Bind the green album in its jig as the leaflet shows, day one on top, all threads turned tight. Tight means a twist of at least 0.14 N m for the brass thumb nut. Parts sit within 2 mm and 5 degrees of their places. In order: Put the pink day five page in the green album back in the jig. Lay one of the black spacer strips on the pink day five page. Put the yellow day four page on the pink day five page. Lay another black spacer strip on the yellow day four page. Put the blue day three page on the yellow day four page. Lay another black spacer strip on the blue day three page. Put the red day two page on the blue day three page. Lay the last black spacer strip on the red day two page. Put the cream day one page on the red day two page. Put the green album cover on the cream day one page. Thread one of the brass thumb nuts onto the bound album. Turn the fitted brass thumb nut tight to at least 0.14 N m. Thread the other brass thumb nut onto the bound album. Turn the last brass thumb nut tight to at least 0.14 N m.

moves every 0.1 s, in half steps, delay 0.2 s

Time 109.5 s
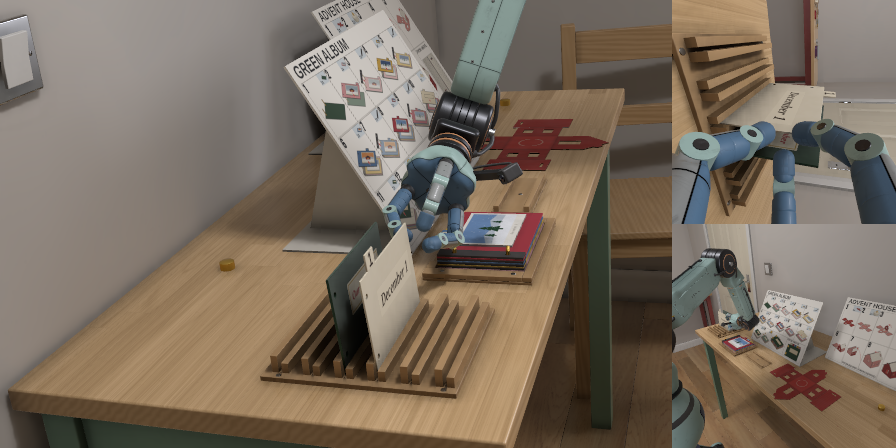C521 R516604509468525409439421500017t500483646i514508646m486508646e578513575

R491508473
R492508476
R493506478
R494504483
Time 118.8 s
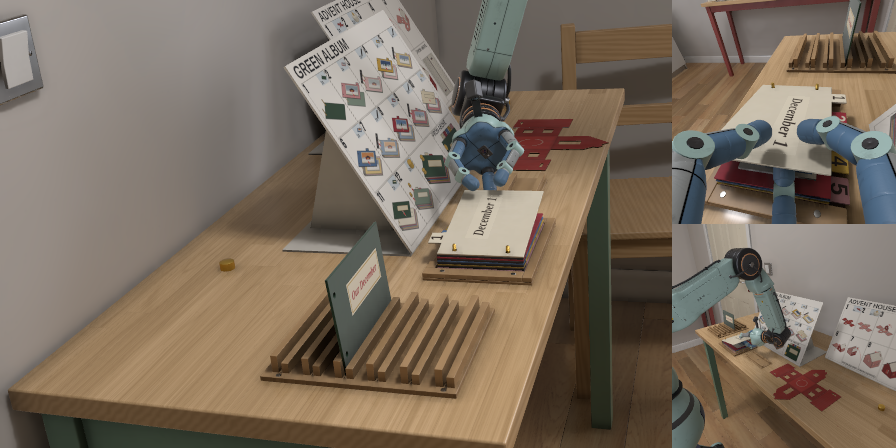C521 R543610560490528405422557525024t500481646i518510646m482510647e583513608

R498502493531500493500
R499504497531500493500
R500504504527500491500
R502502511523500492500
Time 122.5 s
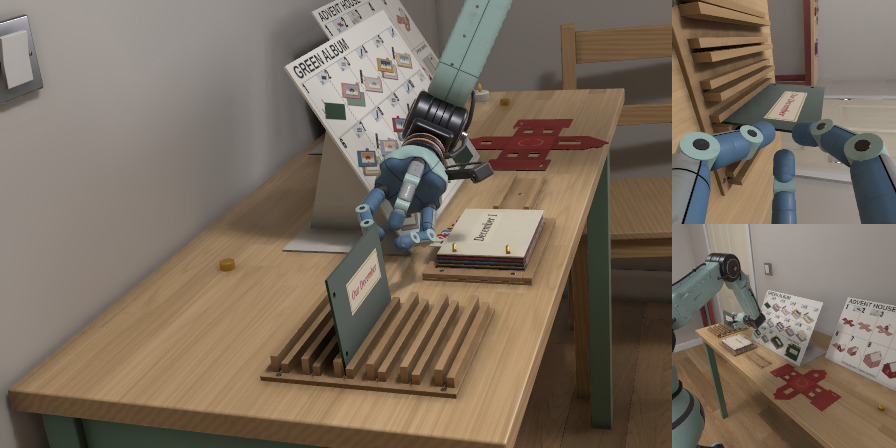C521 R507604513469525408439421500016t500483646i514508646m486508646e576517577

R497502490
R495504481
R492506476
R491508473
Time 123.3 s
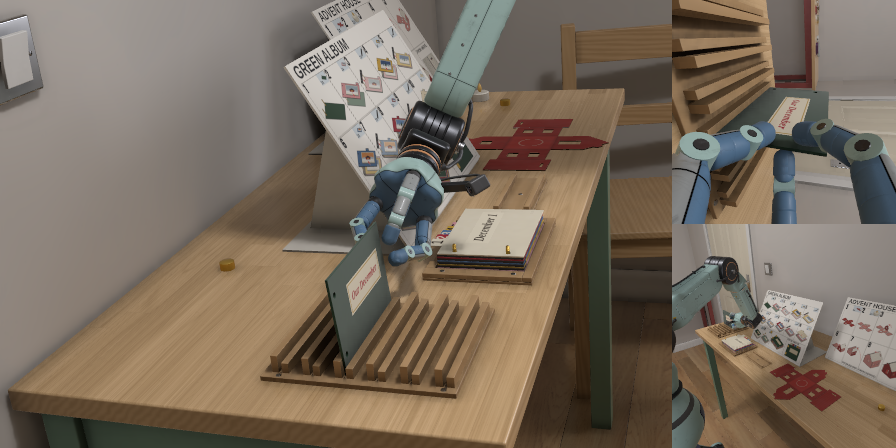C521 R505606506468525408439421500016t500483646i514508646m486508646e576520574

hold
R499500497
hold
Rt500505500i496498500m504498500
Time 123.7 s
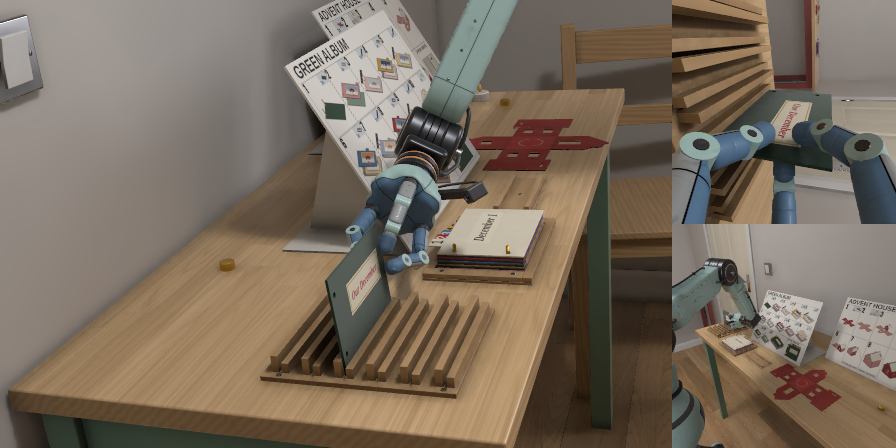C521 R504607503468525408439421500016t500483646i514508646m486508646e575522572

hold
Rt500505500i496498500m504497500
Rt500505500i496498500m504497500
Rt500505500i496498500m504497500
Rt500503500i495497500m500500499
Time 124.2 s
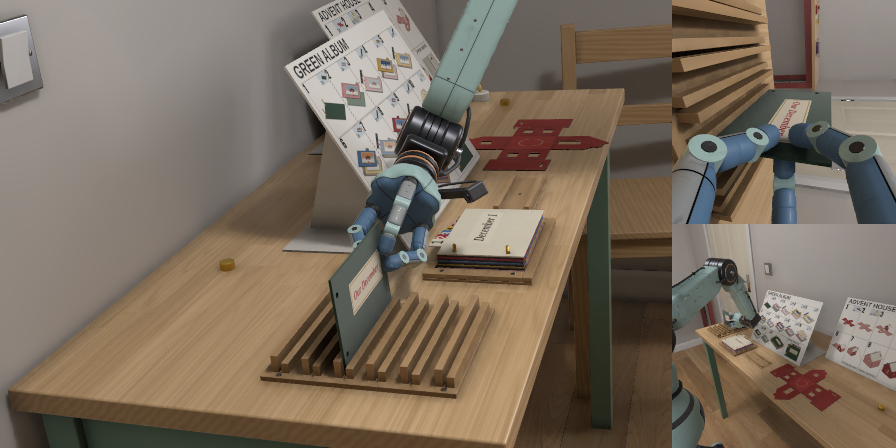C521 R504607503468525408439421500008t500488646i511506647m489506647e575522572

Rt500499500i495497500m500500499
Rt500502499i498499499m504498498
Rt500510495i489494492m514492492
Rt500518490i480489484m523486485
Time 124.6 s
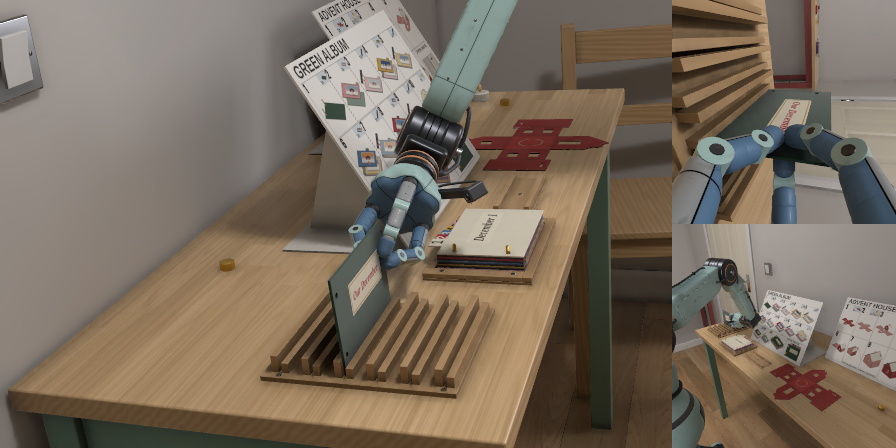C521 R504607503468525408439421500004t500491647i508504648m489506647e575522572

Rt500521487i475486479m528484479
hold
hold
Ri476487481
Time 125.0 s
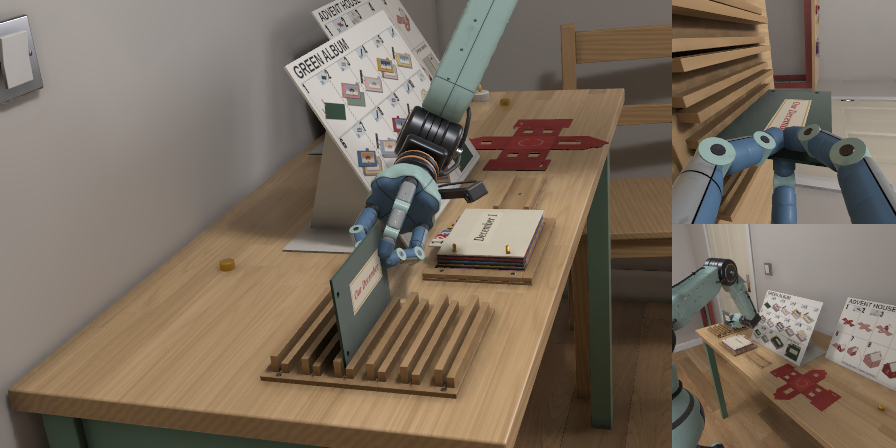C521 R504607503468525408439421500000t500493646i506503646m492505646e575522572

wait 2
R500486500
R499472504
R502462516
R509456533
R516452558
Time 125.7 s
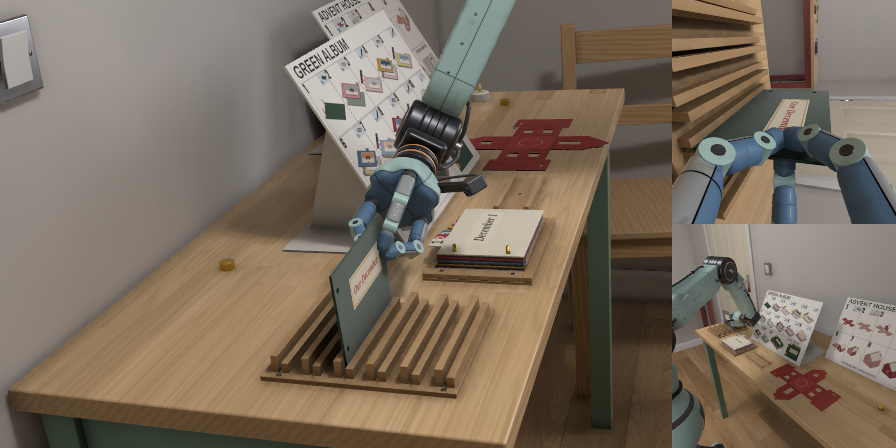C521 R504604503468525409439421500000t500493646i506502645m492505646e576519572

R523452575
R529460586
R532468589
R534478595
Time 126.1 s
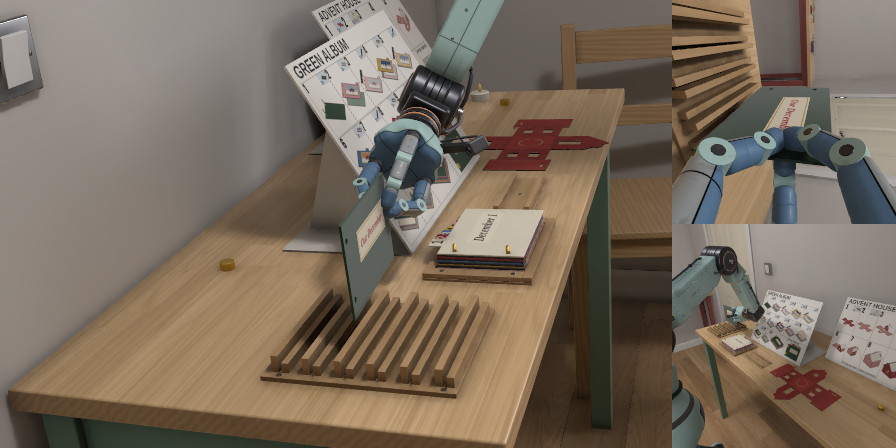C521 R507594514468525409439421500000t500494646i506502645m492505646e580509579

R534486595
R535492588498500493500
R536498580496500483500
R537504566493502469500
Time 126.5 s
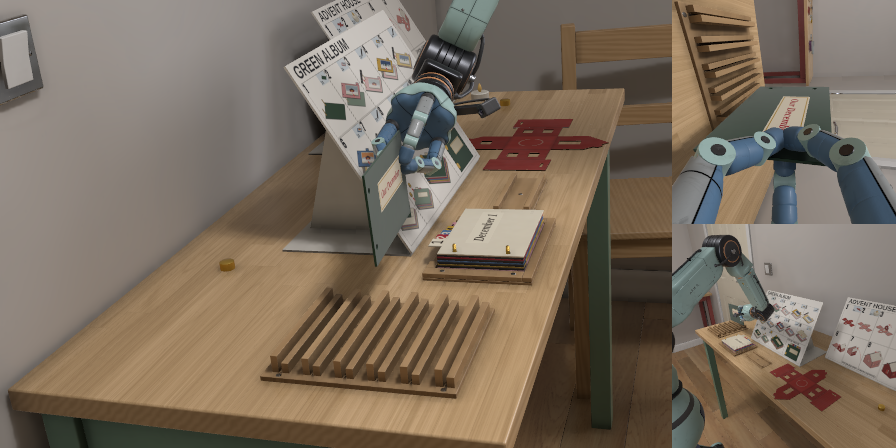C521 R514589534468525409439421500000t500494646i506502645m492505646e585502590

R537510553490504460500
R538514545488506453500
R538516540488506448500
R536516540489506446500
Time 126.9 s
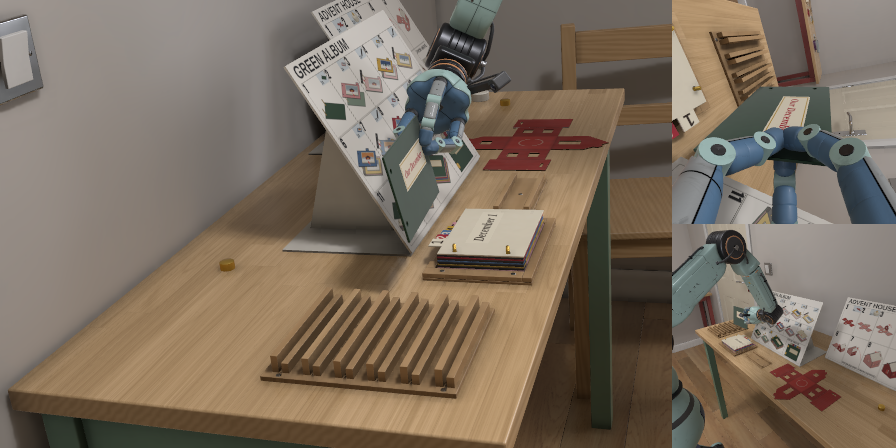C521 R523589549471526408424435505000t500494646i506502645m492505646e588500598

R538516540489508446500
R539514538488508448500
R537516538488506448500
R538516540487506446500
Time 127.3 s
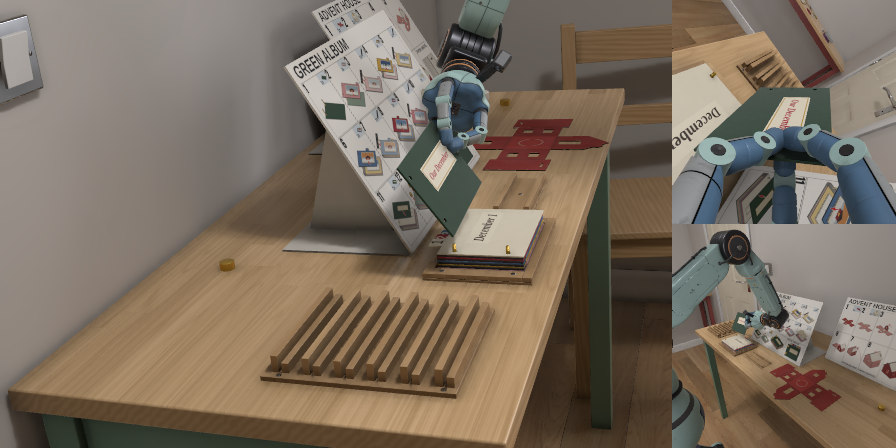C521 R531592558477528407405471515000t500494646i506502645m492505646e590500603

R538516540487506446500
R538516540488506448500
R536516540488506448500
R535518537489506451500m526484480
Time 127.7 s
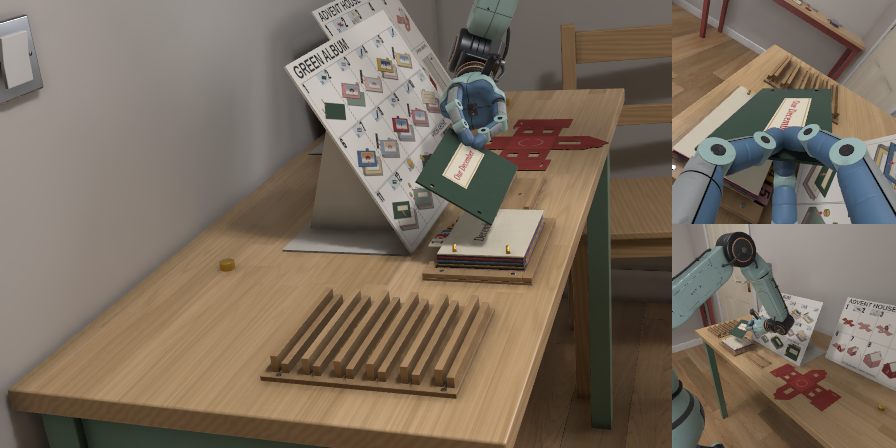C521 R540596567483527405403512521000t500494646i506502645m492505646e590503609

R531520531489506455500
R521522517492506465500
R512528502494502476500
R501528492498500489500
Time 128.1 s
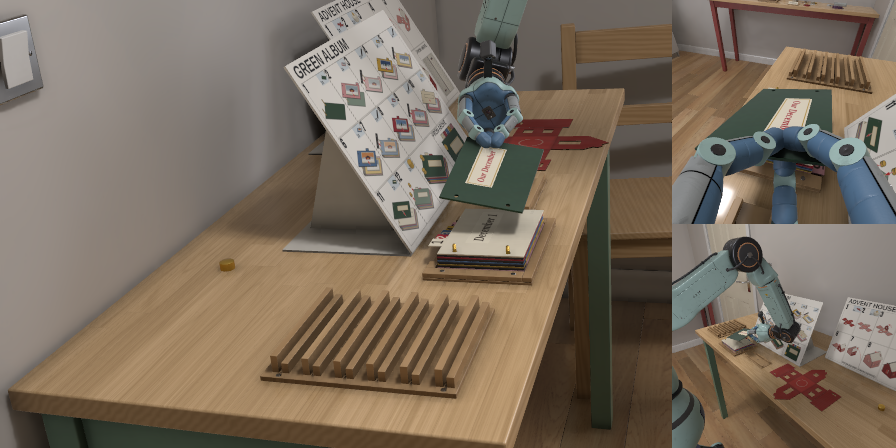C521 R547599575488524404415548523000t500494646i506502645m492505646e590507616

R496524488
R497514490
hold
hold
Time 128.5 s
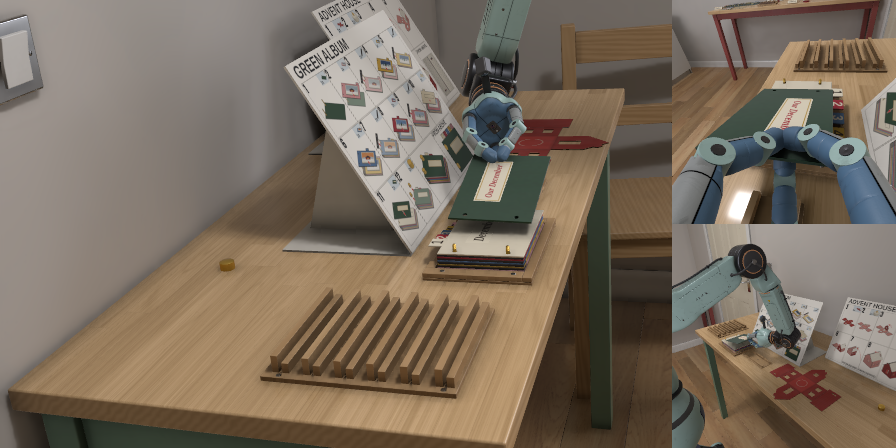C521 R549605574489524403421557523000t500494646i506502645m492505646e588511617

hold
R490502477498500499500
R480502456497500497500
R480502452
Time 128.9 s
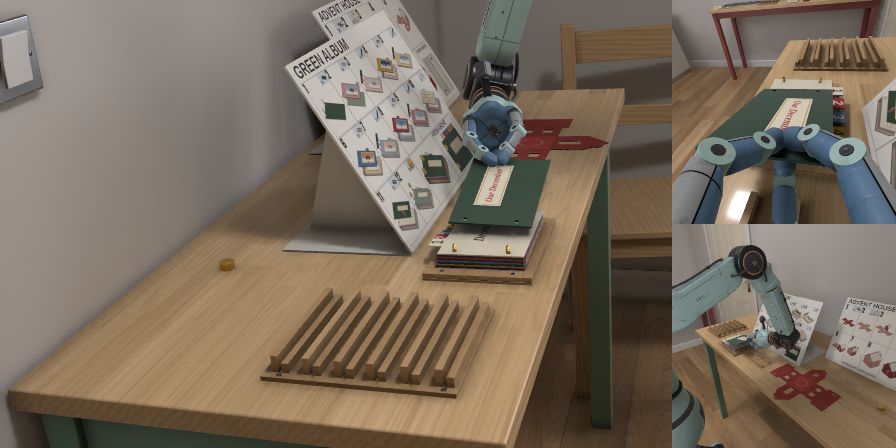C521 R548606573489524403421557523000t500494646i506502645m492505646e587512616

R483502459
R488502470498502499500
R491502479
R494502487
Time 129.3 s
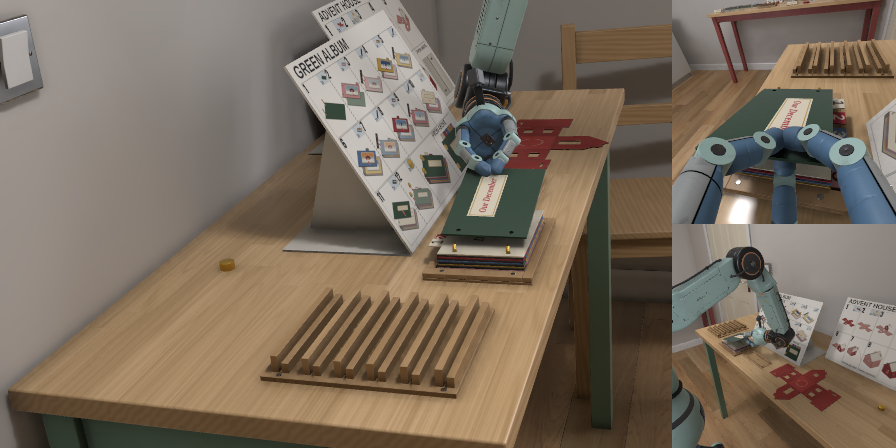C521 R545606564490523403422559522000t500494646i506502645m492505646e584513611

R495504490
R498504493
R498506495
R499508497
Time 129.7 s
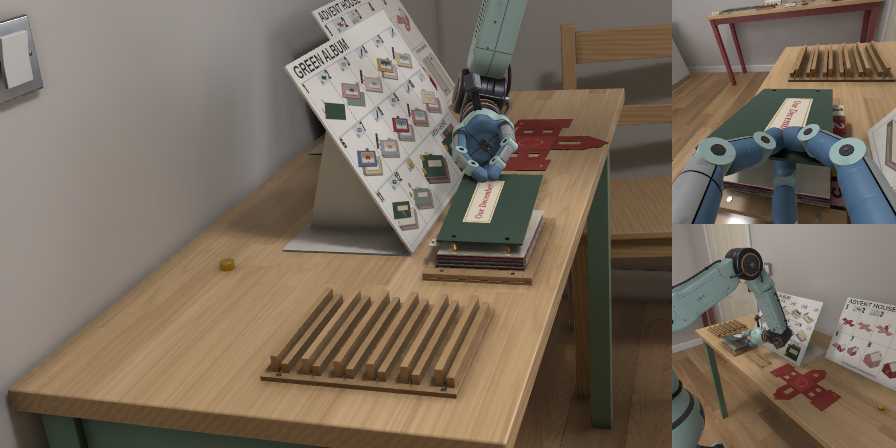C521 R543607560489522403423559522000t500494646i506502645m492505646e583513609

R500508500
R500508500
R500506500
hold
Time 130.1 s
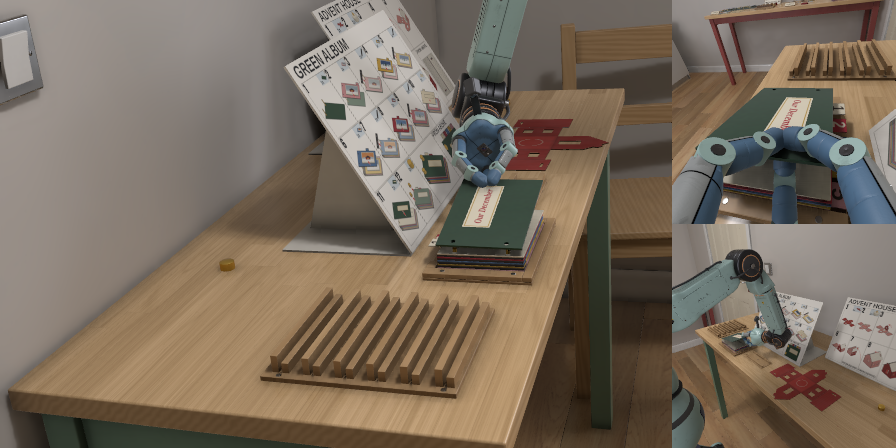C521 R543608560489522403423559522000t500494646i506502645m492505646e583515609

hold
hold
Rt500510494i487493491m514491491
Rt500499500i499500500m501500500
Rt500498500i502501500m498501500
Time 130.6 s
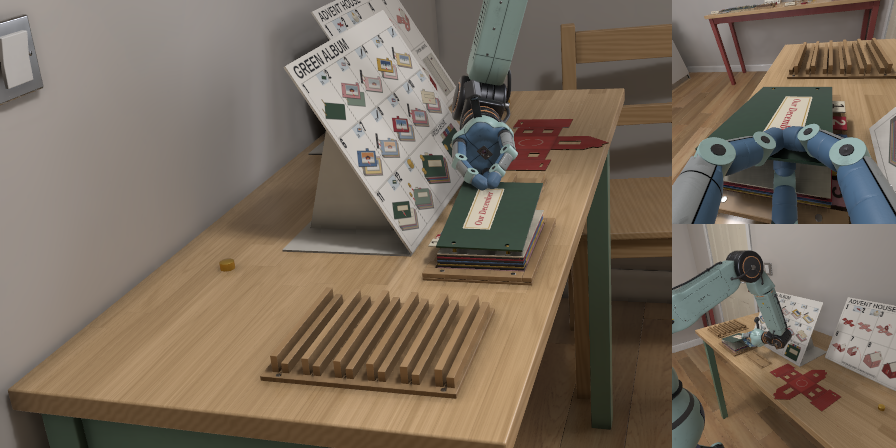C521 R543609560489522403423559522000t500494646i506502645m492505646e582515609

R500502500t500496500i503502500m497502500
Rt500491500i508506500m492504499
R500500500t500490500i509506500m491505499
Rm493503499
